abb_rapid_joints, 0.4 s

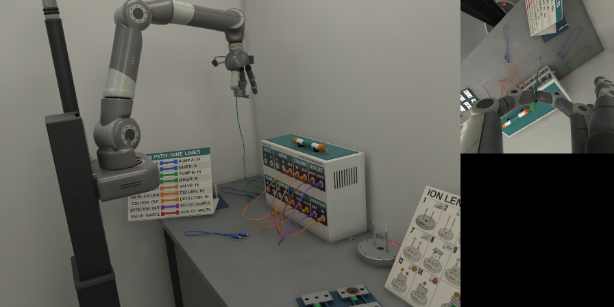R joints -30 14 -20 89 -23 93 -68, 568 118 491, 0 0 -100, 66 76 0, 0, tips 0 -15 157, 30 112 167, 0 7 160, -30 111 167. Torso joints 960. Base. Camera -117 -1414 689, 36 90 -25, 91 -39 -11
MoveAbsJ [-29.5,14.2,-20.1,88.9,-22.6,93.0,-67.9], vmax, fine, tool0;
g_MoveTo 0.0;
Set_thumb [0.0,-14.6,157.4];
Set_index [30.3,111.7,167.2];
Set_middle [0.0,7.3,160.2];
Set_ring [-30.3,111.0,167.2];
Set_torso [960.1];
Set_base [0.0,0.0,0.0];

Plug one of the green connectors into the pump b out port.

MoveAbsJ [-28.9,14.6,-19.2,90.5,-21.8,90.4,-72.2], vmax, fine, tool0;
Set_thumb [0.0,-11.6,155.9];
Set_index [30.3,110.7,167.2];
Set_middle [0.0,2.3,156.8];
Set_ring [-30.3,111.1,167.1];
Set_base [0.2,0.0,0.0];
